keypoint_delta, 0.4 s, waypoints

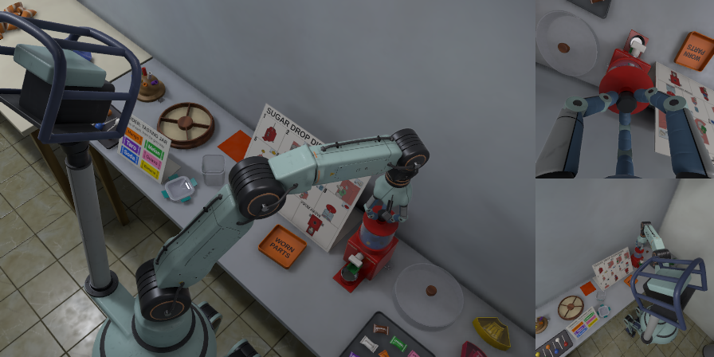R 315 1069 685, 0 100 -2, -65 1 76, 24, tips 0 -19 146, 21 12 146, -15 9 146. Base. Camera 1324, 1 80 60, 100 -1 0

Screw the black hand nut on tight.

R500500497467500506533500498t500513494i483491492m516489491 B500499500
